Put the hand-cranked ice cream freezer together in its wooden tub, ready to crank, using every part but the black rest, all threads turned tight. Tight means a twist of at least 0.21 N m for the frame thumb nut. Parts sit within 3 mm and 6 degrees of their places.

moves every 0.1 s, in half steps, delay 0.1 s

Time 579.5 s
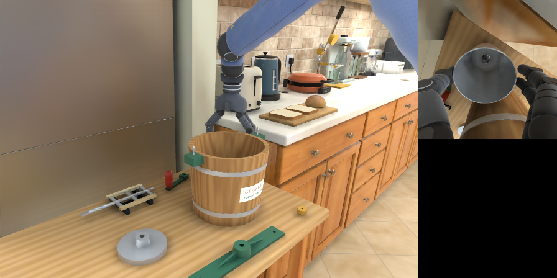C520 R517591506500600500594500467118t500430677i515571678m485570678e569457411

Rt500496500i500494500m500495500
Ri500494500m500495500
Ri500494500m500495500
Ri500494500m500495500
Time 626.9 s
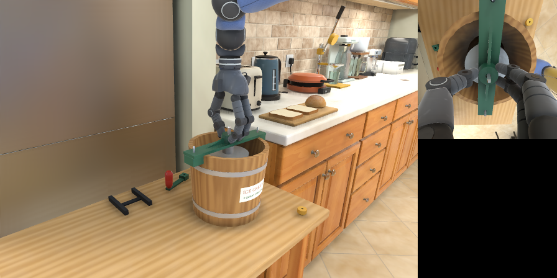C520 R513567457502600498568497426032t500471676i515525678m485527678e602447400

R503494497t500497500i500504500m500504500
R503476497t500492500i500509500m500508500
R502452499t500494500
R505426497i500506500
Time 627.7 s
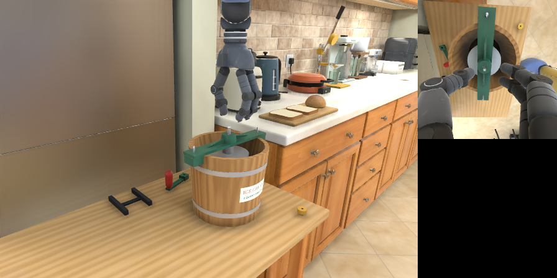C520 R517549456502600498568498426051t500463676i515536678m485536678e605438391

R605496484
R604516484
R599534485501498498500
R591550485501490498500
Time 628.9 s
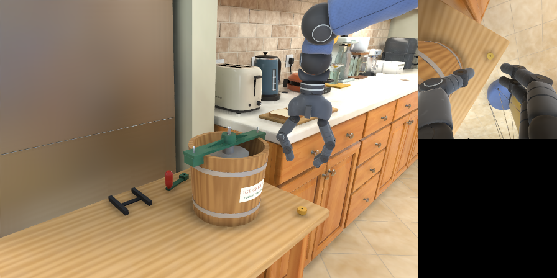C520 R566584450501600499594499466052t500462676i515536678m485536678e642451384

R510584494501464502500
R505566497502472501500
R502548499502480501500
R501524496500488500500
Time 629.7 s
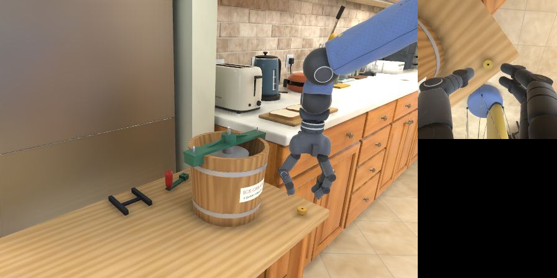C520 R569606450500600500600500498052t500462676i515536678m485536678e641459392

hold
R498496499
hold
hold
hold
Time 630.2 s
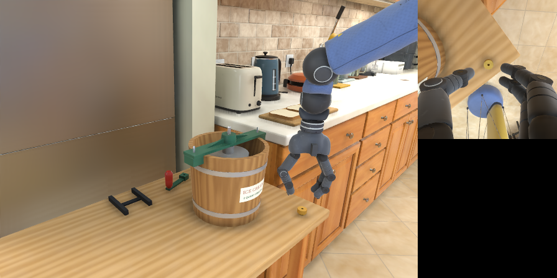C520 R568606450500600500600500497052t500462676i515536678m485536678e641459392

R502520499t500505500i500495500m500495500
R502542499
R504554501m500495500
R504550499t500505500i500495500m500495500
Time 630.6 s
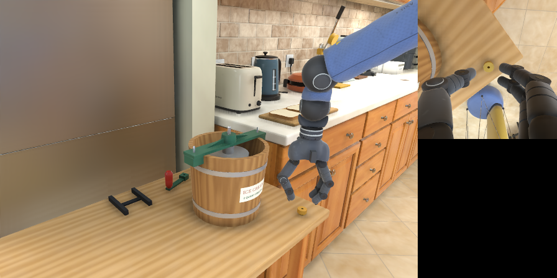C520 R569613450500600499600500497044t500466676i515532678m485532678e641462394

R501540498i500496500m500496500
R501528496i500498500m500498500
R501514498t500502500i500498500m500498500
R501502498t500503499i500498499m500497499
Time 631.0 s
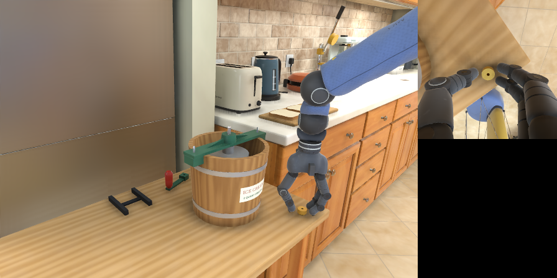C520 R569621450500600499600500497036t500470676i515529678m485529678e640467399

Rt500499500i500501500m500499500
Rt500503500i500498500m500498500
Ri500497501m500497501
Rt500504500m500496500
R503496497t500504500i500496500m500495500
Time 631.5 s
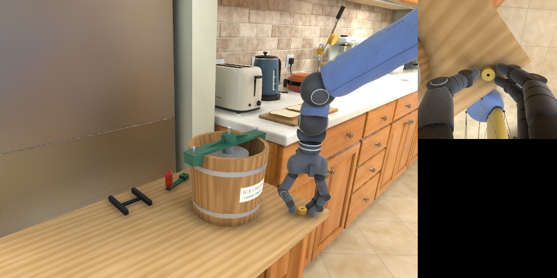C520 R569621450500600500600500497030t500473676i515526678m485525678e640467399

Rt500504501i500495500m500495500
Rt500504501i500495500m500495500
Rt500504500i500495500m500495500
Rt500506500i500495500m500495500
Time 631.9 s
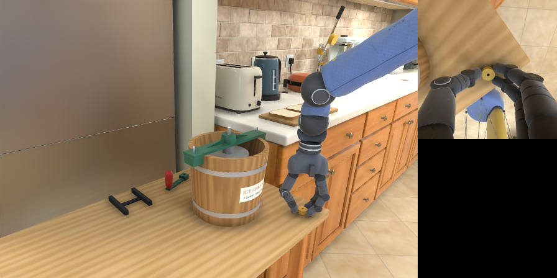C520 R569621450500600500600500497020t500478677i515521678m485520678e640467399

Rt500501500i500495500m500499500
Ri500495500
Rt500504498i500498499m500496498
Rt500509497i500496498m500493498
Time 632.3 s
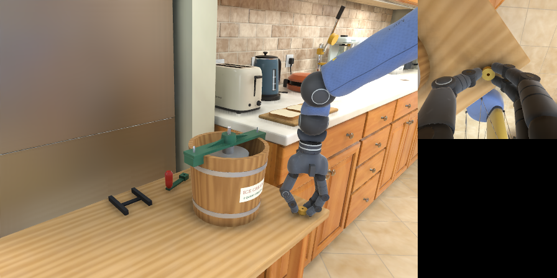C520 R569621450500600500600500497018t500478677i515517679m485519679e640467399

Rt500511496i500496497m500492497
R501494498i500495498
R501476498
R499454498
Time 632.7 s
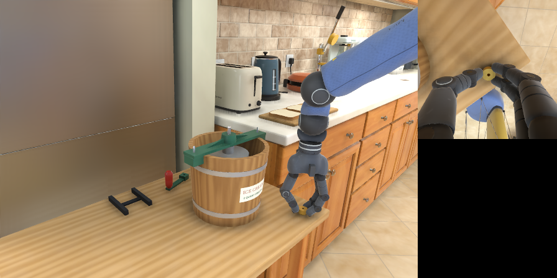C520 R569621450500600500600500497015t500480677i515517678m485519678e640467399

R499430498502490501500
R501412498500480500500i500494498m500492497
R501402498500474500500t500510496i500493497m500491497
R498398499500470500500t500511496i500492497m500490497
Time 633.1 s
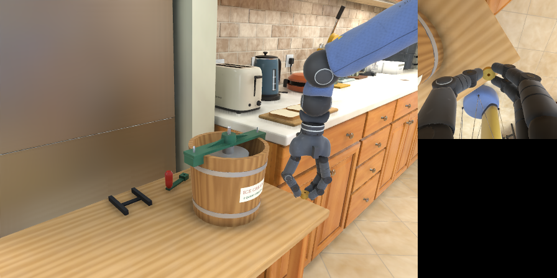C520 R569605450500600500600500507015t500480676i515517678m485519678e641459392

R492398506499466502500t500512495
R484400514498466501500t500512496m500489497
R471406525498468499500e478480496
R458414534500468500500e479500515
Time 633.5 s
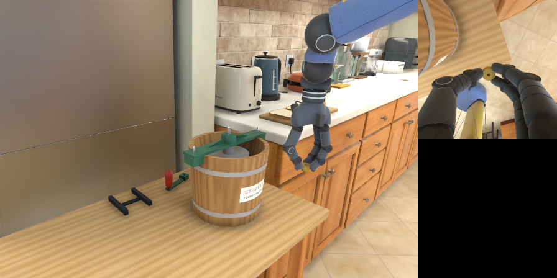C520 R566583452500600500595500532014t500481676i515517677m485519679e638447382

R451424543500468500500e459494520
R447428546500468500500
R439434550500466500500
R437440552500466500500
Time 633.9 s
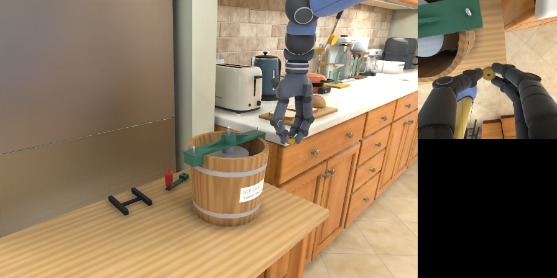C520 R555567462500600500584500554014t500481677i515517677m485519679e630443384

R439454550500470500500
R445466545500474500500
R458486534501480502500
R473500524501486502500
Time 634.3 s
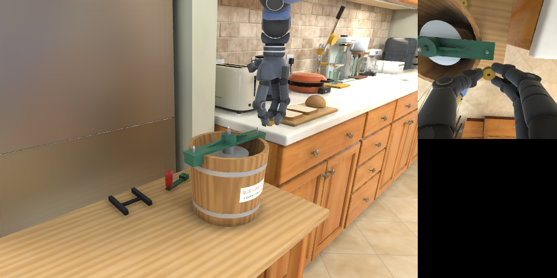C520 R542559473501600499570500571014t500481677i515517677m485519679e612438388

R489504512501492502500
hold
hold
Rt500510496i500494498m500490496
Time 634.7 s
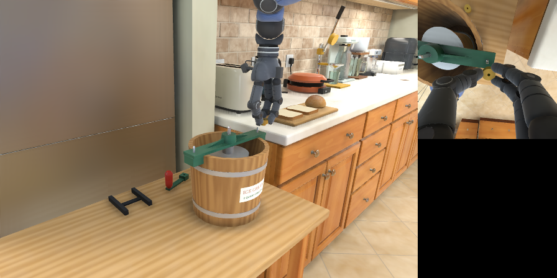C520 R539560476500600500567500575014t500481677i515517677m485519679e608439390

hold
hold
R501496496
hold
hold
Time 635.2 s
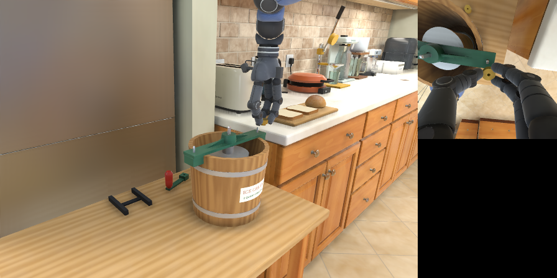C520 R539560476500600500567500574015t500481677i515517678m485518678e608439390

hold
R496500501500484500500
R488504505500468500500
R486506507500464500500
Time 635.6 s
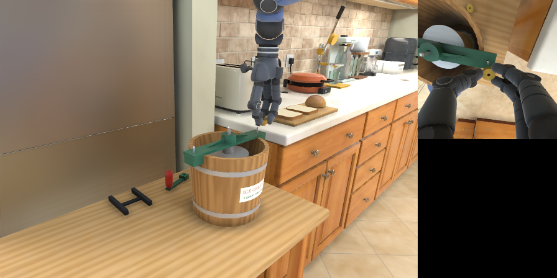C520 R538560476500600500560500580015t500481677i515517678m485518678e607438390

R488504505500468500500t500512496i500492498m500489496
R493500502500482500500
hold
Ri500492497
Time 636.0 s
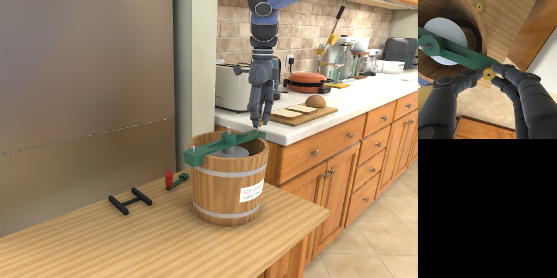C520 R536562478500600499545500589014t500481677i515517678m485518678e602437390

hold
R501498496
R501502496
R501504498
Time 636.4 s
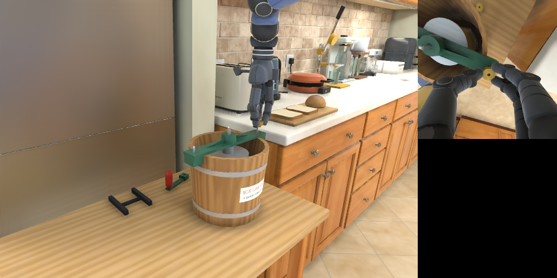C520 R536562477500600500545500589014t500481677i515517678m485518678e602437390

R501506498
R501506496t500510496i500494498m500490496
R503508497t500508497i500495498m500492497
R503506497
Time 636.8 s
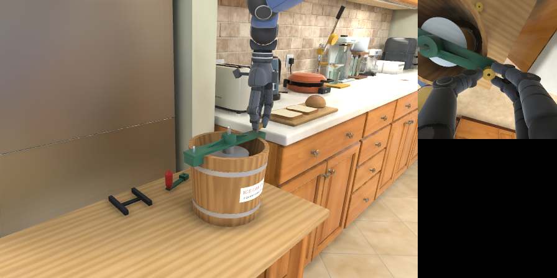C520 R536564478500600500545500589015t500481677i515517678m485518678e602438391

R503506497t500509497m500491497
R503506497t500510496i500494498m500490496
R503506497t500511496i500493498m500489496
R503494497t500512495i500492497
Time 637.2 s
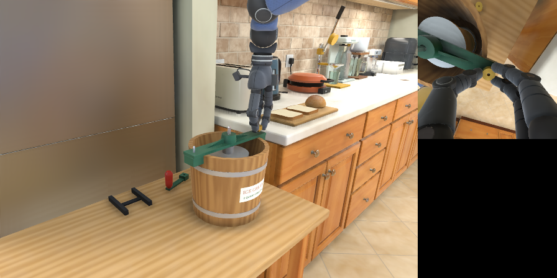C520 R536566478500600500545500589014t500480677i515517678m485518678e603439392

hold
hold
hold
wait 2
R503496497500510500500
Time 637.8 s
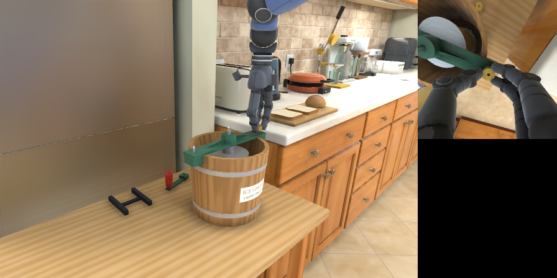C520 R536566478500600500545500589014t500480677i515517678m485518678e602439392

R503496497500526500500
R503496497502558501500t500511496i500493498m500491497
R501496498502588499500
R501496498501602498500
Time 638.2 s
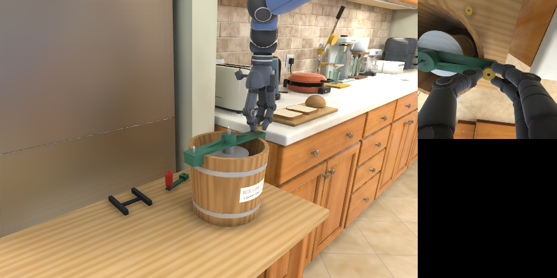C520 R536566478500600500570500571014t500480677i515517678m485518678e605441393

R499496498500606500500t500510496i500494498
R500496500500606500500
R500498500500604500500
R500498500501604498500
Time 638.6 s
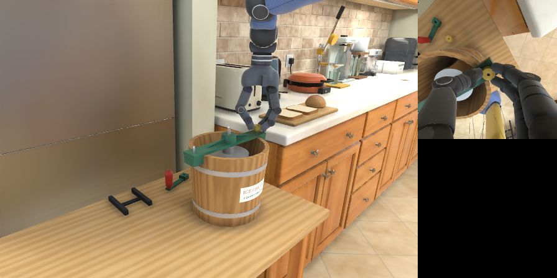C520 R536566478500600500600500501015t500480677i515517678m485518678e611449399

R500496500501604498500
R500498500500602500500
R502498501500600500500
R502498501500598500500
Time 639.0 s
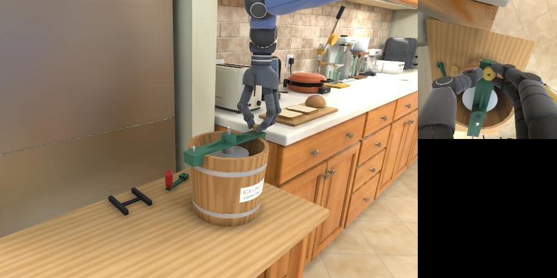C520 R536566479500600500572500430014t500481676i515517678m485518678e616457404

R500498500501598498500
R502498501501596498500
R502498501502592501500
R502498501502590501500e501516511
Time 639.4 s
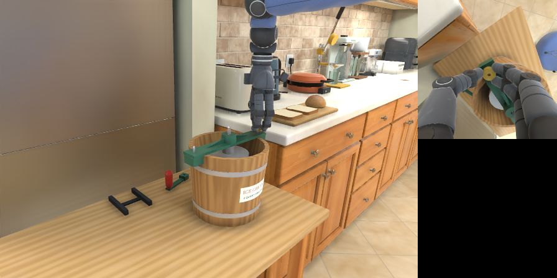C520 R536566479500600500499500400014t500481676i515518678m485519678e620466409

R502498501500592500500e495504505
R500498500501594498500
R502498501502594499500e497508505
R502498499502592501500e496498501
